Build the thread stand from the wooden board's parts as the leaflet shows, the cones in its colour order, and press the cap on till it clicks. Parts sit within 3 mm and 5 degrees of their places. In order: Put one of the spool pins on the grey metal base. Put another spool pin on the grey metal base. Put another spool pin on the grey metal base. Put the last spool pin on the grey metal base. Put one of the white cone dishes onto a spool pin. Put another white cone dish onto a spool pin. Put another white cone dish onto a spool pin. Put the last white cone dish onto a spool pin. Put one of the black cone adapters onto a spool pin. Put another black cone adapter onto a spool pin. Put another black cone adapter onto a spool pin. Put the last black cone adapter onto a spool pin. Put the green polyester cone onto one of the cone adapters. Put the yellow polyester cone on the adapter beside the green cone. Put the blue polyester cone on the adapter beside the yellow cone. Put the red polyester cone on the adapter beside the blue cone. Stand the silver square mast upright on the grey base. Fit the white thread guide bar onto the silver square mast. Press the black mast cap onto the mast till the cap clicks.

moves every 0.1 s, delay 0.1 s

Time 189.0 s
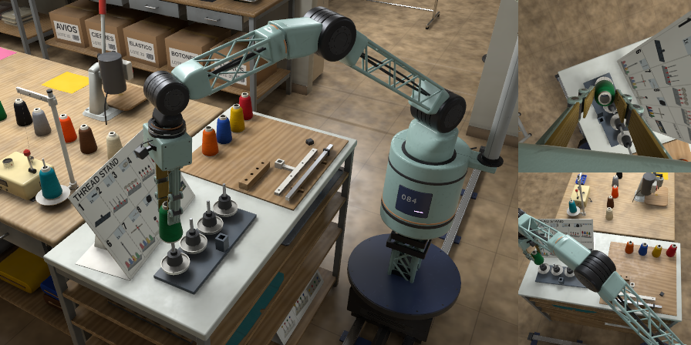C536 R440728526492600495446500584051e545633593

hold
R500509500
R501519500
R501526500
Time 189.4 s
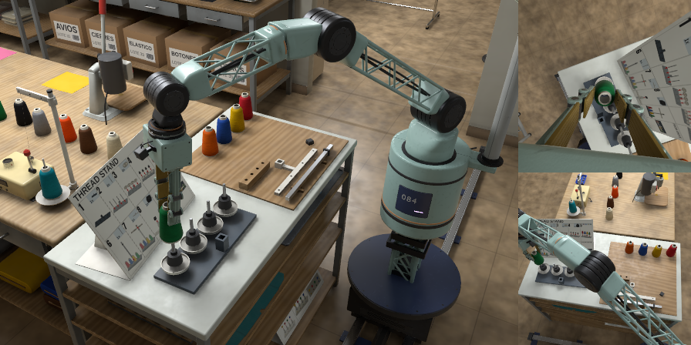C536 R440731526492600495446500584051e545634593

R501527500
R500529501
R500529500
R500527500
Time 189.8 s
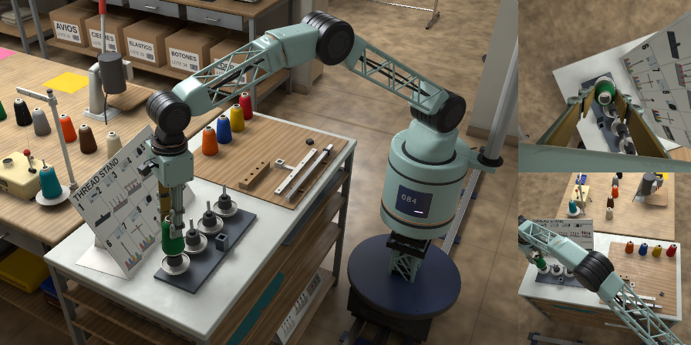C536 R440744526493600495446500584051e544636592

R500524500
R500517501
R500511500
R501506500
